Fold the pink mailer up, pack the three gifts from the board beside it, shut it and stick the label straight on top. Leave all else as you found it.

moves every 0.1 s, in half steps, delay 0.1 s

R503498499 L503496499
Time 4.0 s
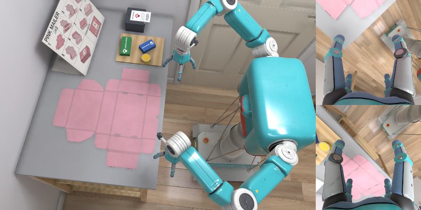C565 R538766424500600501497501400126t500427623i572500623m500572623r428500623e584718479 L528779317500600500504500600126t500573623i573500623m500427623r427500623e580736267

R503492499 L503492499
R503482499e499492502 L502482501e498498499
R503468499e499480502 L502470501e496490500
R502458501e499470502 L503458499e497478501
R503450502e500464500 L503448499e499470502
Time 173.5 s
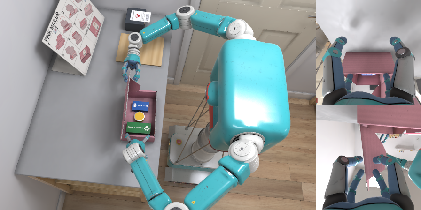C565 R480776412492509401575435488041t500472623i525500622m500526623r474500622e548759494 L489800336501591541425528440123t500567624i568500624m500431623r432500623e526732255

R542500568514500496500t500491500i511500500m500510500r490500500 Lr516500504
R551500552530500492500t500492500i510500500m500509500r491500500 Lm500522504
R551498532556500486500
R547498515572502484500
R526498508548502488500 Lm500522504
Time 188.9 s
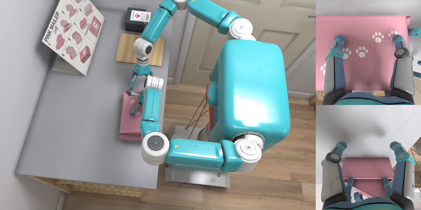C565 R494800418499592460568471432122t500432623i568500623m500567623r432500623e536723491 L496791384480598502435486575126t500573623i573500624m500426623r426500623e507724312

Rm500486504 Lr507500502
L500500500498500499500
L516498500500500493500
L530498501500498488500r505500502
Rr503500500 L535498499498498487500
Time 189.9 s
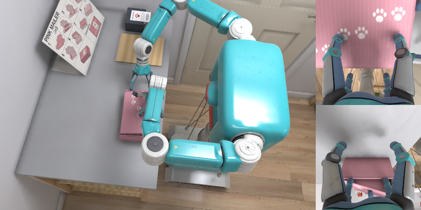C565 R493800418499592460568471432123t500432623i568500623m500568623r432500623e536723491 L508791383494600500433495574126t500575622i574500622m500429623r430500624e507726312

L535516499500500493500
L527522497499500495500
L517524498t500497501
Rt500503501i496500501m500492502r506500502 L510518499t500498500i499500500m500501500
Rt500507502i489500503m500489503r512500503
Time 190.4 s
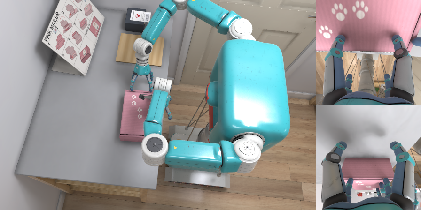C565 R493800418499592460568471432122t500432623i568500623m500568623r432500623e536723491 L516795383500600500433500574126t500572624i571500624m500427623r428500623e507729312

R501496505t500516502i475500503m500475503r526500503 L496484500t500495500i496500500m500505500r505500500
R498466515506502501500t500528501i458500499m500455500r546500500 L486450501t500494500m500505500e499468497
R499444522t500526499i461500495m500456497r545500496 L472436496500496500500t500488500i489500500m500512500r512500500e499454490
R503438523502498504500t500529493i461500485m500459486r541500485 L465452485500488500500t500490500i490500500m500511500r511500500e499468478
R508448526503494506500t500526489i474500484m500473484r527500484 L458470464500474500500t500492500i490500499m500511500r511500500
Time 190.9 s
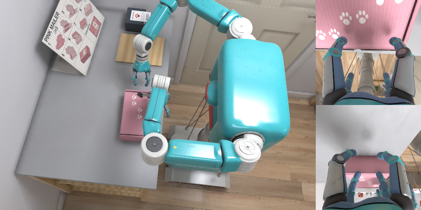C565 R493794420498592462568473431058t500460625i529500625m500531625r470500624e538718493 L513788383500600500432500573116t500564623i565500624m500435624r435500623e507724311

R510450527502492508500t500478500i523500503m500522502r477500503 L449476445500458500500t500495500i490500499m500511500r511500500
R515456527503490511500t500476504i526500509m500525508r474500509 L443480426500442500500t500495500i490500500m500511500r511500500
R518462529503488515500t500488503 L439482410499428502500t500495500i488500500m500511500r511500500
R523470529502486517500t500513500i502500502m500501502r498500502 L439486401499418502500t500494500i488500500m500511500r511500500
R523476529501484514500 L441490397500414500500t500492500i490500500m500505500r505500500
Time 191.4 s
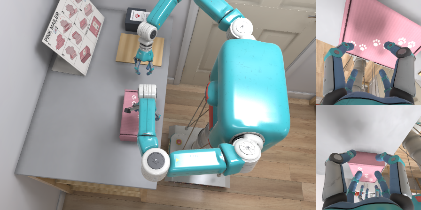C565 R496782428492593464575481437063t500456624i533500623m500533623r467500623e546711500 L498782366500600500407500536087t500553623i549500623m500453623r452500623e508720294

R524480527503484515500t500502499i495500500m500495500r505500500 L441492394500414500500t500491500i489500500m500510500r510500500
R525486526503484515500t500505500i494500500m500494500r505500500 L441494394500414500500t500491500i495500500m500505500r505500500
R525488526502484517500t500506500i494500500m500495500r505500500 L441494394499416502500t500490500i495500500m500505500r505500500
R527492525502484517500t500506500m500496500r505500500 L442496395499418502500t500497500i495500499m500505499r505500499
R521496519502488513500t500502499i498500499r502500499 L457496418499438502500t500487496i478500493m500523493r523500493
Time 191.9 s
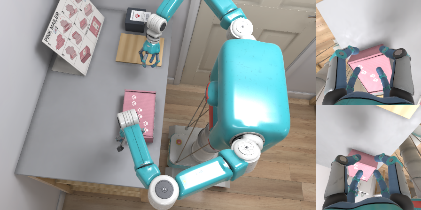C565 R501777436483591463586495449042t500471624i527500624m500526623r473500623e557708508 L482781337500600500410500457064t500540623i536500623m500463624r462500624e515719273

R511498509t500507497i489500496m500489496r510500496 L481496461500472500500t500497499i496500499m500504499r504500499
Rt500503500i499500500m500499500r501500500 L495498493500494500500t500485496i484500494m500517494r517500494
Rt500505498i492500497m500492497r507500498 Lt500502502i510500503m500490503r491500503
Rt500499501i504500501m500504501r497500502
Rm500504501
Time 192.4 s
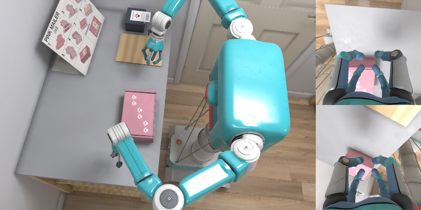C565 R504777438480591463588500453029t500477622i520500622m500520622r479500622e561708511 L475781326500600500426500433036t500527621i522500620m500478620r478500620e518719268

L504496500
Ri503500501 Lm500498500
Rr499500500 L504496500
Rr499500500
hold
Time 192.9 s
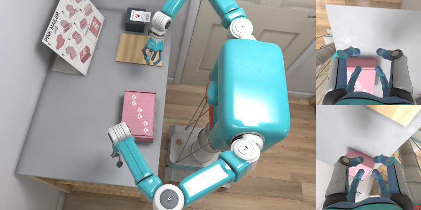C565 R504777438480591463588500453034t500476623i524500623m500523623r477500623e561708511 L476781326500600500426500433054t500534623i533500623m500466623r467500623e518718267

L500496500
B499500499
B495500490
B487500473
L506496501 B478500455
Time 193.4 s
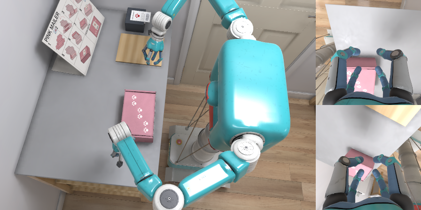C565 R505777439480591463588500452034t500476623i524500623m500523623r476500623e563708511 L476781327500600500425500434054t500534623i533500623m500466623r467500623e518718268

R509494501 L508494502 B473499444
R506496501 B471498437
B473497434
B477496437
B485494450
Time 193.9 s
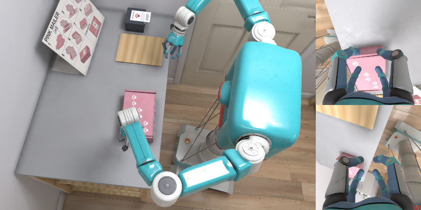C565 R530777449474591466579500439034t500476623i524500623m500523623r476500623e598708511 L484780343500600500416500446054t500534623i533500623m500466623r467500623e515718279

R498498499
hold
R496500500
R501496494 L504496493
hold
